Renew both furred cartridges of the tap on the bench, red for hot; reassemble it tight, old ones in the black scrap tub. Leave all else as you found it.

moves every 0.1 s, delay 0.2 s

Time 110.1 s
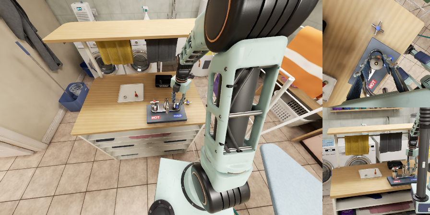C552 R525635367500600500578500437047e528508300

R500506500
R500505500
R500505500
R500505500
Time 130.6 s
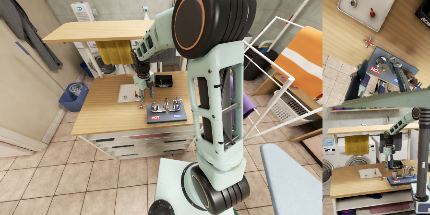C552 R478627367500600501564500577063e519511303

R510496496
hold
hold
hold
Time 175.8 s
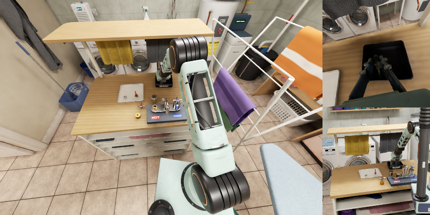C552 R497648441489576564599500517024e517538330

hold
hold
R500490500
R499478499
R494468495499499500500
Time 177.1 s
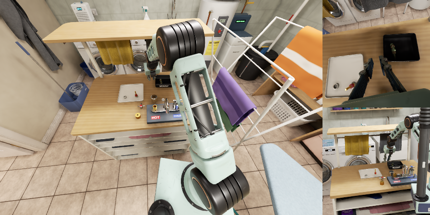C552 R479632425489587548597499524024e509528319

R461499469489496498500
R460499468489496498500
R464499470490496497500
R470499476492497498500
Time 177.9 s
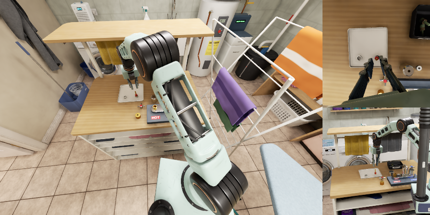C552 R449631400493598521594500534024e495532315

R500500501
R500501500
R501508500
R501516500
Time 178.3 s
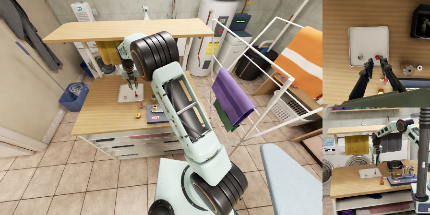C552 R448631400493598520594500535024e495532315

R501523501
R500526501
R500524500
R501520499
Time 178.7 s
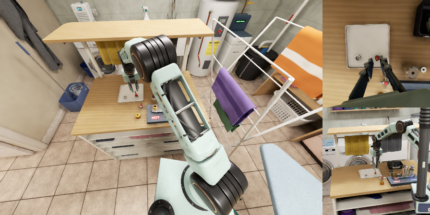C552 R448639400493598520594500535024e494534316

R501511500
hold
hold
hold
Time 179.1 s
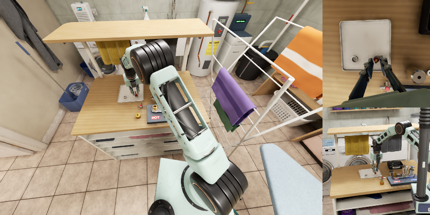C552 R449646400493598520594500535024e493537318

R500499500500500500476
hold
hold
hold
hold
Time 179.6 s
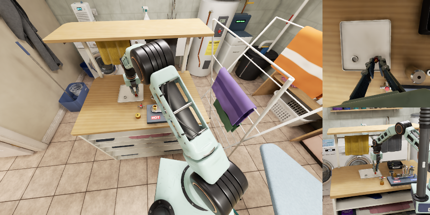C552 R449645400493598520594500535009e493537318

hold
hold
hold
R500489500
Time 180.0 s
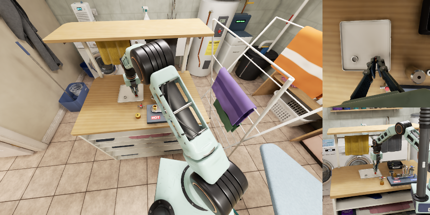C552 R449646400493598520594500535006e493537318

R500477500
R504468496
R510466490500498500500
R522471480499492500500
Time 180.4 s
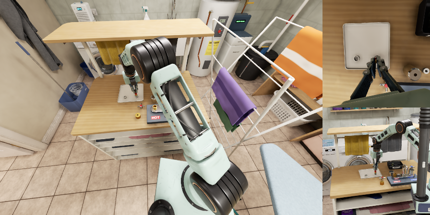C552 R449639400493598520594500535006e494535317

R532479470499486500500
R537486465499484500500
R538489463499485499500
R538491463499485499500
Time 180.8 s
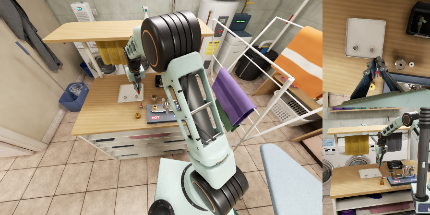C552 R459628390489598519588500548006e503522310

R537491463499485499500
R538491464499485499500
R537491466499486500500
R530493472499489500500
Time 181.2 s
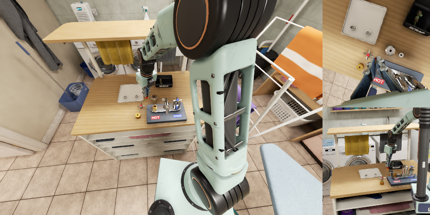C552 R476624374486598516575499567007e517509298

R520496480499492499500
R510498490499495499500
hold
R501500500499500500500
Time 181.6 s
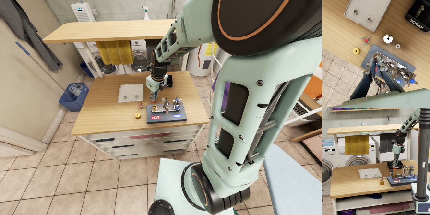C552 R487621363484598514564500577007e526503288

hold
R500501500
R500506500
R500513500
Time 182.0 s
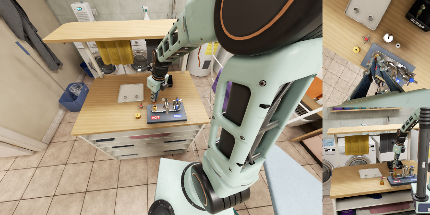C552 R488621363484598513563500578007e527502287

R500516500
R500514500
R500509500
hold
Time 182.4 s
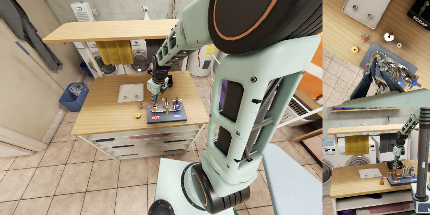C552 R488627363484598513563500578007e526504290

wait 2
R500500500
R500502500
R500504500
R500505500
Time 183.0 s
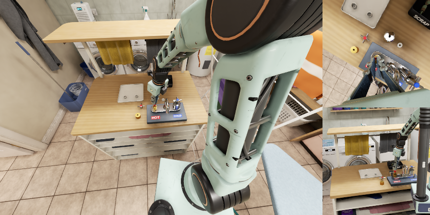C552 R488628363484598513563500578007e526504291

R500505500
R500505500
R500505500
R500500500
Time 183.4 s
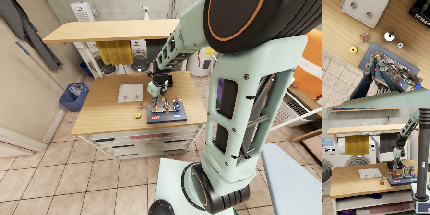C552 R488630363484598513563500578007e526505292

hold
hold
hold
hold
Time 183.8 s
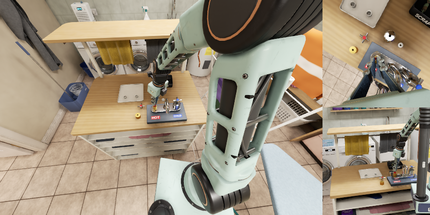C552 R488630363484598513563500578007e526505292

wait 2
R500502500
R500504500
R500506500
R500508500
R500509500
R500509499
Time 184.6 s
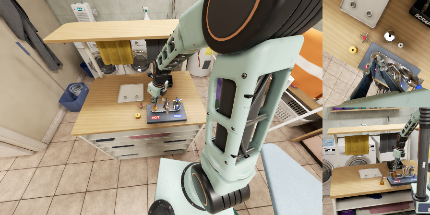C552 R488631363484598513563500578006e525505293

R500511499
R500513499
R500513499
R500513499
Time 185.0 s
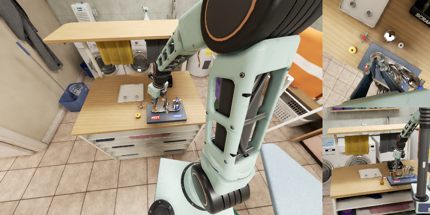C552 R488632363484598514563500577006e525505294

R500513500
R500513500
R500513499
R500516499
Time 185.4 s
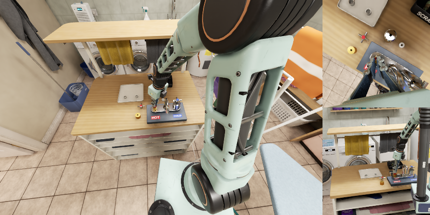C552 R488634363484598514563500577006e525506296

R500518499
R500519499
R500517499
R500501501500500500500
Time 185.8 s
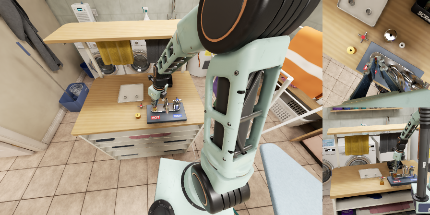C552 R487636363483598514563500577007e525507297

R500501500499500500500
hold
hold
hold
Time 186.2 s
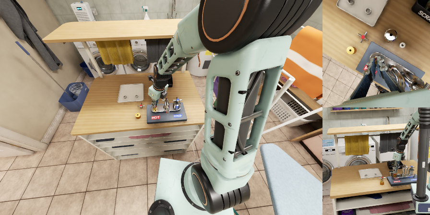C553 R488636363483598514563500577006e525506296

hold
R501501499499500499517
hold
hold
hold
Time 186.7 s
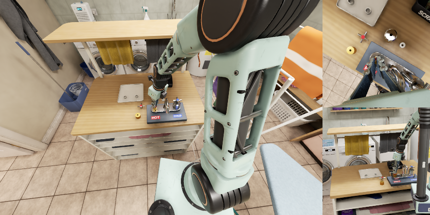C552 R488636363484598513563500577008e525507296

hold
hold
R500490500
R500478500
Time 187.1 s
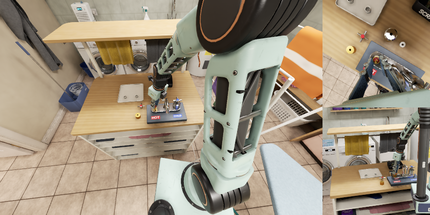C552 R488636363484598513563500577024e525507296

R500465500
R501461503500500500515
R507470515498500498500
R514488527496501495500
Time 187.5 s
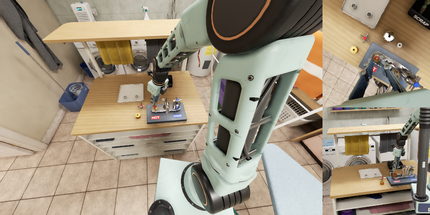C552 R488625363484598513563500577024e526504291

R517508537495501494500
R518522538495500494500
R519528538495501494500
R518530537495501494500
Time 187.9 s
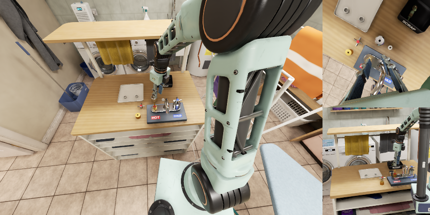C552 R493621373490599509564500577039e526507296

R515535532496500495500
R511538523498500496500
R507534513
R502526505
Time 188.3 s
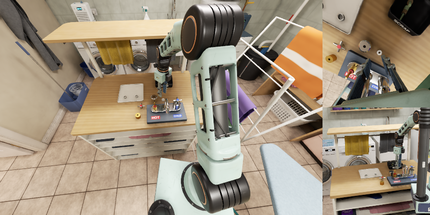C553 R501637390499600500564501577039e523520315

R501514501
R500505500
hold
hold
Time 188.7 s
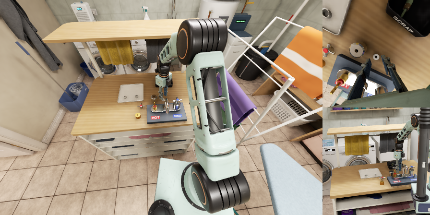C552 R502646392500600500564500576039e521527322

R500508500
R500516499
R500520499
R499518500
R499511500
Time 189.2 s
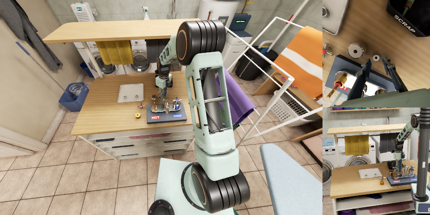C552 R502648392500600500564500576039e521528323

hold
hold
R501499500500500500483
hold
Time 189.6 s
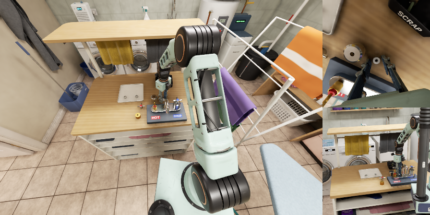C552 R502654392500600500564500576039e521530325

R500500500
hold
hold
hold
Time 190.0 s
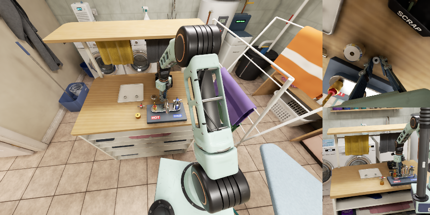C552 R502654392500600500564500576024e521530325

R499491499500500500496
R498480497
R495470489
R491467481
R486466473
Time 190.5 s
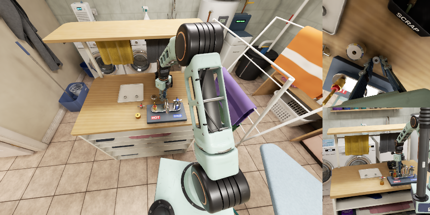C553 R502650391500600500565500576024e521528323

R484466469
R483467467
R483468467
R483468468
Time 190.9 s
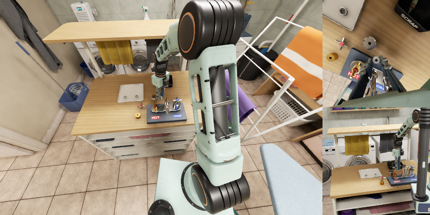C552 R496635381500600501564499576024e521517311

R485471470
R489484477
R493498485
R496504493
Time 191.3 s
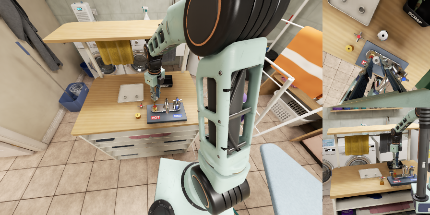C552 R490623369500600501564499577024e521508297

hold
hold
hold
R500501501
